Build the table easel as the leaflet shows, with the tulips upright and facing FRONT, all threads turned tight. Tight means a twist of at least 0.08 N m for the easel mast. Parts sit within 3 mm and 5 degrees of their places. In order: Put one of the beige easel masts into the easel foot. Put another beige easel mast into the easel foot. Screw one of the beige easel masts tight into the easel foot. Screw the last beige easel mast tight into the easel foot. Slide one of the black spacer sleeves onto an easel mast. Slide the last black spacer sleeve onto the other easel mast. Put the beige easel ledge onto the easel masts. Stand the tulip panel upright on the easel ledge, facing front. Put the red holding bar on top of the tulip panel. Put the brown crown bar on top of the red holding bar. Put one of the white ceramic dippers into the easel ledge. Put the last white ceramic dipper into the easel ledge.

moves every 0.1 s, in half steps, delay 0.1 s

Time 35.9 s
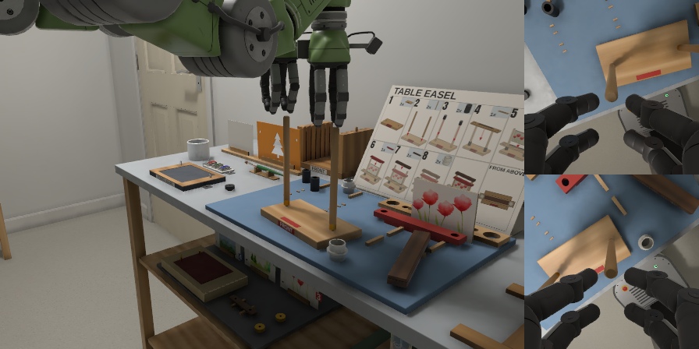C517 R526534446500600500501500400023t518481647i518519647m482519647r482481647e487499385 L506533479500600501524501403022t518519646i518481646m482481646r482520646e437486445

hold
hold
hold
hold
hold
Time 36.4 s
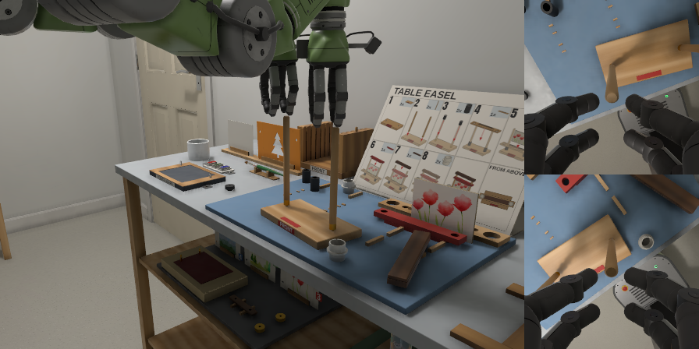C517 R526534446500600500501500400023t518481647i518519647m482519647r482481647e487499385 L506534479500600500524500403022t518519646i518481646m482481646r482520646e437486445

hold
hold
R497510497 L496508499
R496522499499500502500 L496520501499500502500
R496526499 L496526499
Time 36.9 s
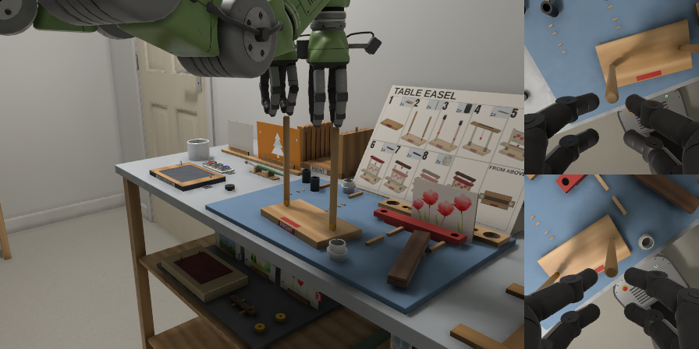C517 R525536446500600500501500400023t518481647i518519647m482519647r482481647e487501385 L505536480500600500524500403022t518519646i518481646m482481646r482520646e437487445

R498520499e501510498 L498522499
R499516498e499504498 L498516499
R499510498 L499508498
hold
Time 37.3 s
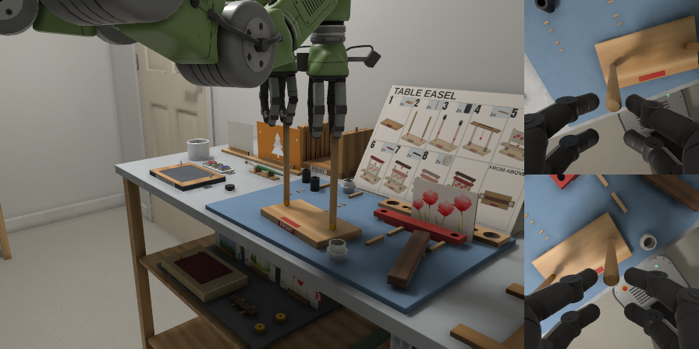C517 R526540446499600500501500400023t518481647i518519647m482519647r482481647e486502385 L505540480499600500524500403022t518519646i518481646m482481646r482520646e437489445

hold
hold
L498500499
Rt500503500i500497500m500497500r500503500 Lt500498500i500502500m500502500r500498500
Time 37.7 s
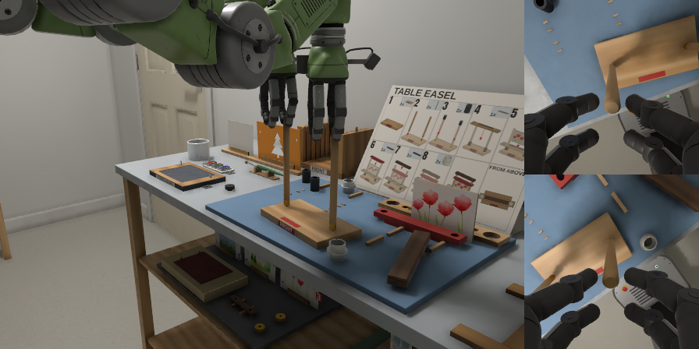C517 R526540446499600500501500400023t518481647i518519647m482519647r482481647e486502385 L505540480500600500524500403022t518519646i518481646m482481646r482520646e437489445

Rt500505500i500495500m500495500r500505500 Lt500495500i500504500m500507500r500496500
Rt500505500i500495500m500495500r500505500 Li500504500m500506500
Rt500505500i500495500m500495500r500505500 Lt500495500i500504500r500496500
Rt500503500i500497500m500497500r500503500 Lt500495500i500505500m500504500r500496500
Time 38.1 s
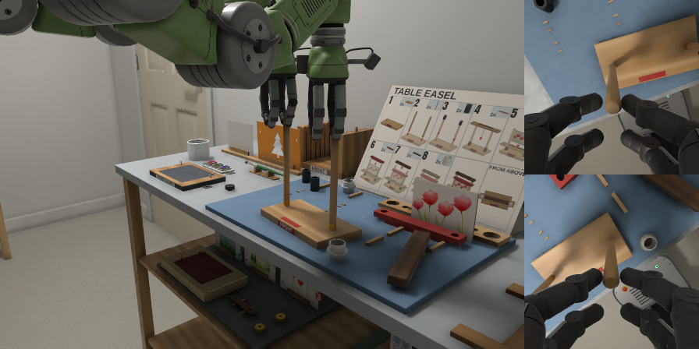C517 R526540446499600500501500400013t518486647i518515647m482514647r482486647e486502385 L505540480500600500524500403014t518515647i518485646m482486646r482516646e437489445

Rt500505498i500493497m500493497r500507497 Lt501500500r500496500
Rt500509496i500486494m500487494r500513494 Lt500501500i500501500r500496500
Rt500513494i500481491m500483492r500517492 Lt500494498i500507497m500505498r500494498
Lt500488495i500513494m500512494r500488494
